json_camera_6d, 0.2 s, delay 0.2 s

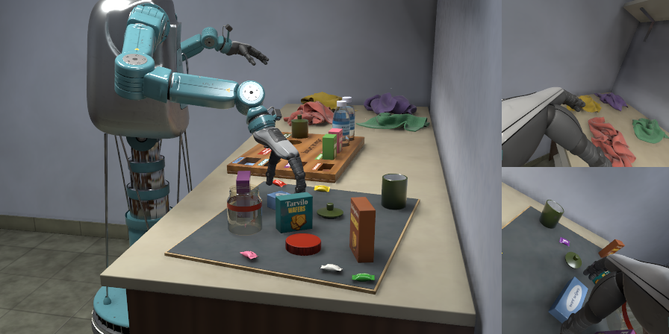R 78 43 1337, 2 96 28, 62 21 -76, 91, tips 15 -7 124, 24 100 126, 6 100 125. L 35 -428 2316, 75 64 -19, -44 26 -86, 96, tips 15 12 123, 21 -106 124, 4 -106 125. Base. Camera 484, -2 -96 -28
{"right": {"position": [0.078, 0.043, 1.337], "rotation": [0.786, -0.191, 0.589, 0.618, 0.208, -0.758], "gripper": 0.091, "thumb": [0.015, -0.007, 0.124], "index": [0.024, 0.100, 0.126], "middle": [0.006, 0.100, 0.125]}, "left": {"position": [0.035, -0.428, 2.316], "rotation": [0.493, -0.727, -0.478, -0.445, 0.262, -0.857], "gripper": 0.096, "thumb": [0.015, 0.012, 0.123], "index": [0.021, -0.106, 0.124], "middle": [0.004, -0.106, 0.125]}, "base": [0.000, 0.000, 0.000]}

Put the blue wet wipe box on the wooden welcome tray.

{"right": {"position": [0.079, 0.064, 1.344], "rotation": [0.786, -0.190, 0.589, 0.618, 0.208, -0.758], "gripper": 0.091, "thumb": [0.015, -0.006, 0.124], "index": [0.024, 0.100, 0.126], "middle": [0.006, 0.100, 0.125]}, "left": {"position": [0.035, -0.428, 2.316], "rotation": [0.493, -0.727, -0.478, -0.445, 0.262, -0.857], "gripper": 0.096, "thumb": [0.015, 0.012, 0.123], "index": [0.021, -0.106, 0.124], "middle": [0.004, -0.106, 0.125]}, "base": [0.000, 0.000, 0.000]}
